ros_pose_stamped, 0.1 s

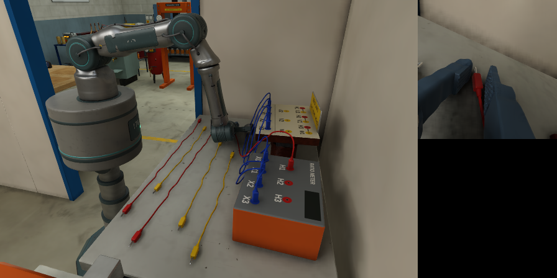R 602 92 22, 27 92 -30, 96 -24 13, 25. Base. Camera 503 -1032 532, -2 89 -46, 100 1 -2
pose: {position: {x: 0.6023, y: 0.0924, z: 0.0219}, orientation: {x: -0.609, y: -0.528, z: -0.497, w: 0.321}}
gripper: {position: 0.0252}
base: {forward: 0.0000, left: 0.0000, turn_left: 0.000}

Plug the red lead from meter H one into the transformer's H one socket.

pose: {position: {x: 0.6020, y: 0.0925, z: 0.0210}, orientation: {x: -0.610, y: -0.528, z: -0.497, w: 0.320}}
base: {forward: 0.0001, left: -0.0002, turn_left: 0.000}
